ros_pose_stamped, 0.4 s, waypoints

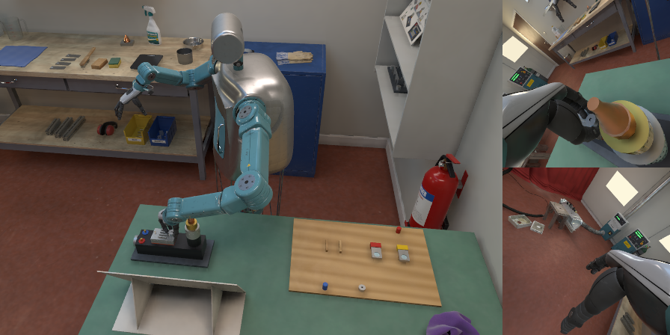R 471 -315 249, 0 0 -100, 100 0 0, 96, tips 15 -12 123, 21 106 124, 4 106 125. L 377 331 120, -1 2 -100, -48 88 2, 28, tips 15 -26 124, 24 -68 126, 6 -68 125. Base. Camera 338 1417 1283, -19 -75 -64, -97 25 -1
right_pose: {position: {x: 0.4715, y: -0.3147, z: 0.2492}, orientation: {x: 0.707, y: 0.707, z: 0.000, w: 0.000}}
right_gripper: {position: 0.0960}
right_thumb: {thumb_x: 0.0150, thumb_y: -0.0120, thumb_z: 0.1231}
right_index: {index_x: 0.0212, index_y: 0.1056, index_z: 0.1243}
right_middle: {middle_x: 0.0040, middle_y: 0.1063, middle_z: 0.1253}
left_pose: {position: {x: 0.3771, y: 0.3308, z: 0.1200}, orientation: {x: 0.246, y: -0.969, z: -0.009, w: 0.002}}
left_gripper: {position: 0.0276}
left_thumb: {thumb_x: 0.0153, thumb_y: -0.0255, thumb_z: 0.1245}
left_index: {index_x: 0.0238, index_y: -0.0683, index_z: 0.1256}
left_middle: {middle_x: 0.0061, middle_y: -0.0679, middle_z: 0.1254}
base: {forward: 0.0000, left: 0.0000, turn_left: 0.000}

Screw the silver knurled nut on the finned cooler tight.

right_pose: {position: {x: 0.4717, y: -0.3148, z: 0.2492}, orientation: {x: 0.707, y: 0.707, z: 0.000, w: 0.000}}
left_pose: {position: {x: 0.3770, y: 0.3288, z: 0.1209}, orientation: {x: 0.489, y: -0.872, z: -0.001, w: 0.000}}
left_thumb: {thumb_x: 0.0154, thumb_y: -0.0249, thumb_z: 0.1245}
left_index: {index_x: 0.0238, index_y: -0.0676, index_z: 0.1257}
left_middle: {middle_x: 0.0060, middle_y: -0.0680, middle_z: 0.1254}
base: {forward: -0.0002, left: 0.0001, turn_left: 0.000}
